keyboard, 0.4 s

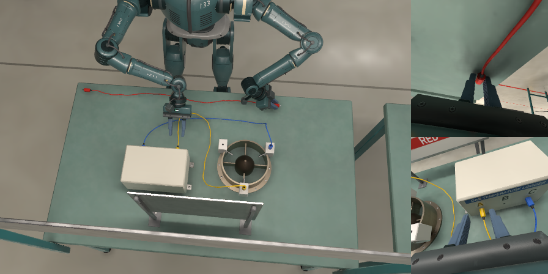R -164 1548 598, -8 67 -74, -99 1 11, 40. L 271 1674 780, 62 78 -6, 10 0 100, 17. Base. Camera 1691, -3 94 35, 100 3 0

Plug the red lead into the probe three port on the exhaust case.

L> r3 x17
